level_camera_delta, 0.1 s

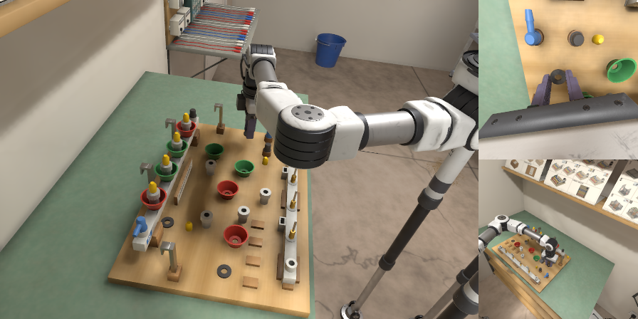R 79 576 822, -1 100 0, 12 0 -99, 28. Base. Camera 652, 6 64 77, 100 -9 0

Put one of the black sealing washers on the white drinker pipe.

R513484449500500499490 B500500500
